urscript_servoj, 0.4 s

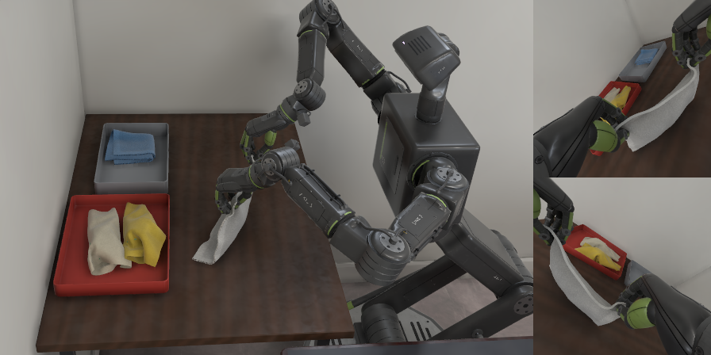R joints 137 26 -118 124 -104 67 -74, 445 -56 968, 13 6 -99, 99 -8 13, 0, tips 15 49 121, 20 59 126, 4 55 124, -12 52 122, -27 54 109. L joints 95 52 -77 105 86 -62 23, 516 138 966, 5 -14 -99, -81 57 -12, 0, tips 16 -44 122, 26 -54 125, 4 -54 125, -13 -48 122, -28 -50 109. Torso joints 287. Base. Camera 647 1441 1935, -13 -82 -56, -99 12 6
servoj([2.3835, 0.4557, -2.0512, 2.1563, -1.8171, 1.1661, -1.2962]) # right
rq_move(255) # right
set_thumb([0.015, 0.049, 0.121]) # right
set_index([0.020, 0.059, 0.126]) # right
set_middle([0.004, 0.055, 0.124]) # right
set_ring([-0.012, 0.052, 0.122]) # right
set_little([-0.027, 0.054, 0.109]) # right
servoj([1.6508, 0.9034, -1.3420, 1.8412, 1.5023, -1.0872, 0.3996]) # left
rq_move(255) # left
set_thumb([0.016, -0.044, 0.122]) # left
set_index([0.026, -0.054, 0.125]) # left
set_middle([0.004, -0.054, 0.125]) # left
set_ring([-0.013, -0.048, 0.122]) # left
set_little([-0.028, -0.050, 0.109]) # left
set_torso([0.287])
set_base([0.000, 0.000, 0.0000])

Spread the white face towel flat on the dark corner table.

servoj([2.3537, 0.3449, -2.0728, 2.3057, -1.9590, 1.2353, -1.0164]) # right
set_thumb([0.019, 0.071, 0.108]) # right
set_index([0.020, 0.040, 0.117]) # right
set_middle([0.004, 0.048, 0.121]) # right
servoj([1.5590, 1.0530, -1.3562, 2.0506, 1.3896, -0.9811, 0.4751]) # left
set_thumb([0.019, -0.072, 0.107]) # left
set_index([0.020, -0.037, 0.118]) # left
set_middle([0.005, -0.045, 0.121]) # left
set_ring([-0.013, -0.049, 0.122]) # left
set_little([-0.028, -0.051, 0.109]) # left
set_base([0.000, 0.000, -0.0001])
